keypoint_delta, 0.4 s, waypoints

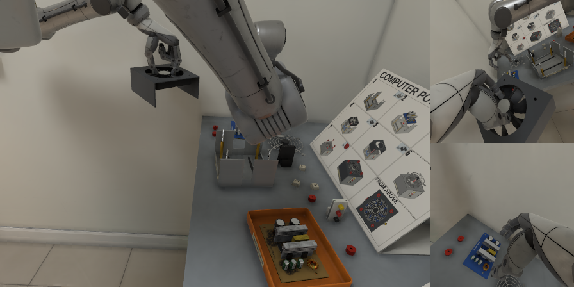R 129 311 828, 0 100 -1, 4 1 100, 75, tips 11 6 134, 26 96 135, 7 97 135, -11 43 71. L -134 230 799, 0 100 0, -96 0 -28, 22, tips 14 -24 134, 16 -75 135, 7 -49 67, -11 -47 60. Base. Camera 438, 3 50 86, 100 -7 0

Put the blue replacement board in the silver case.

R497530532498502499504499507t500500500i500500500m500500500r500500500 L500499500514501504485500496t492471491i504528490m500501500r500500500
